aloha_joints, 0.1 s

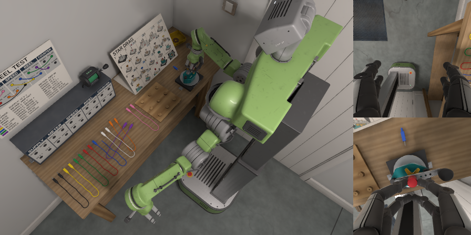R joints 3 -32 81 57 131 134 -127, 447 -213 126, 0 1 -100, -27 -96 -1, 17, tips 18 -15 147, 18 17 146, -18 6 143, -18 -8 143. L joints 80 -20 64 72 112 158 -148, 150 567 152, 1 -1 -100, 100 0 1, 126, tips 18 74 147, 18 -74 147, -18 -74 147, -18 74 147. Torso joints 788. Base. Camera -26 639 1309, 26 -39 -88, -79 -62 4
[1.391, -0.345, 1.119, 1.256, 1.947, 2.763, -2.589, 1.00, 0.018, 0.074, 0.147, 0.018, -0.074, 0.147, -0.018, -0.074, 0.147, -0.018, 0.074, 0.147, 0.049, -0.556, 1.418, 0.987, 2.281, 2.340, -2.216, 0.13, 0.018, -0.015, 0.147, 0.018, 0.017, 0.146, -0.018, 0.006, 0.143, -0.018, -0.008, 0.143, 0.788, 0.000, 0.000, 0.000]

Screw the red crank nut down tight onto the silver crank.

[1.390, -0.345, 1.119, 1.257, 1.947, 2.763, -2.589, 1.00, 0.018, 0.074, 0.147, 0.018, -0.074, 0.147, -0.018, -0.074, 0.147, -0.018, 0.074, 0.147, 0.027, -0.492, 1.316, 1.062, 2.233, 2.406, -1.709, 0.01, 0.019, 0.003, 0.139, 0.018, -0.007, 0.135, -0.018, -0.008, 0.136, -0.018, 0.006, 0.136, 0.788, 0.000, 0.000, 0.000]
